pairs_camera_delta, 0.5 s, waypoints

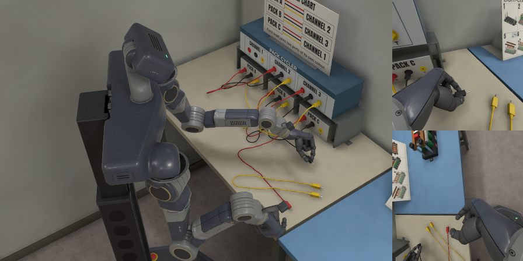R 273 267 1490, 47 -24 85, 29 95 11, 13, tips 15 27 124, 15 67 125, 6 43 74, -10 41 66, -22 39 60. L 442 106 1834, 32 93 17, -89 36 -30, 2, tips 15 -33 124, 16 -58 126, 6 -44 71, -10 -40 63, -21 -39 56. Base. Camera 2266, -6 -72 -69

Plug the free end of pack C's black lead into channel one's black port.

R: position x=+0 y=+1 z=+0 rotation rx=+0.0 ry=+0.0 rz=+0.0 grip=+1 thumb thumb_x=+0 thumb_y=+0 thumb_z=+0 index index_x=+0 index_y=+0 index_z=+0 middle middle_x=+0 middle_y=+0 middle_z=+0 ring ring_x=+0 ring_y=+0 ring_z=+0 little little_x=+0 little_y=+0 little_z=+0 | L: position x=+22 y=+3 z=-90 rotation rx=-0.3 ry=-2.4 rz=-3.0 grip=-2 thumb thumb_x=+1 thumb_y=-10 thumb_z=-3 index index_x=+1 index_y=+11 index_z=-4 middle middle_x=+0 middle_y=+0 middle_z=-5 ring ring_x=+0 ring_y=-1 ring_z=-6 little little_x=+0 little_y=+0 little_z=-4 | base forward=+0 left=+0 turn_left=+0.0
